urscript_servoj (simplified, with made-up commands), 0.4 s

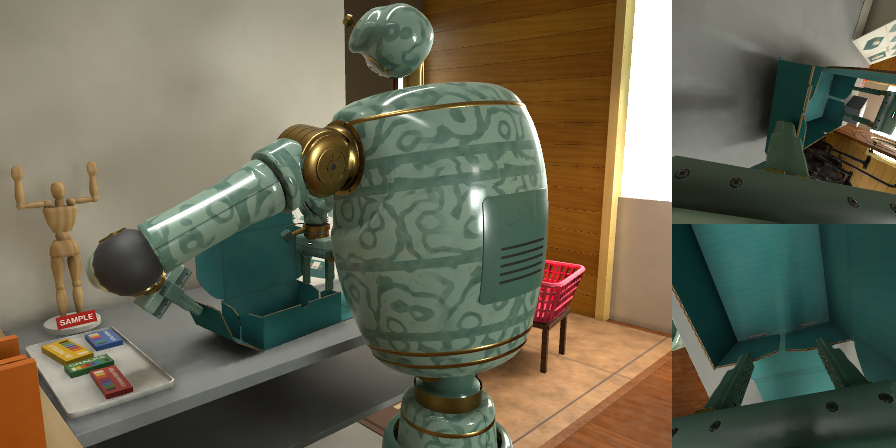R joints 93 19 -105 94 107 -87 7, 470 -52 807, 0 0 -100, 100 10 0, 75. L joints 18 67 -24 102 132 -72 28, 431 302 829, 14 -73 -67, 2 -67 74, 0. Torso joints 273. Base. Camera -623 766 1209, 77 -62 -18, -63 -78 -2
right: servoj([1.6149, 0.3277, -1.8349, 1.6432, 1.8606, -1.5119, 0.1258])
right: rq_move(81)
left: servoj([0.3224, 1.1776, -0.4163, 1.7753, 2.2971, -1.2621, 0.4964])
left: rq_move(255)
set_torso([0.273])
set_base([0.000, 0.000, 0.0000])

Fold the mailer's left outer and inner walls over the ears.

right: servoj([1.6024, 0.3292, -1.8409, 1.6457, 1.8418, -1.5014, 0.1275])
right: rq_move(80)
left: servoj([0.3735, 1.0336, -0.5065, 1.8325, 2.1132, -1.1691, 0.5808])
left: rq_move(81)
set_base([0.000, 0.000, 0.0001])
